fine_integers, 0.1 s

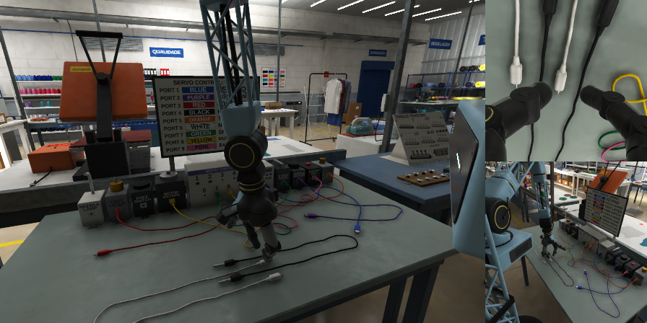R 492 -16 52, -5 -15 -99, 93 -38 1, 29, tips 0 -27 176, 30 125 157, 0 25 178, -30 125 157. Camera 196 412 451, 61 -73 -30, -77 -64 -1
49208,-1636,5156,25229,16951,-1867,2888,0,-2698,17611,3035,12468,15676,0,2521,17786,-3034,12494,15681

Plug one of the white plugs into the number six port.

48886,-1344,3634,25285,17001,-1876,4346,0,-3422,17608,3034,12424,15724,0,3231,17787,-3034,12489,15688
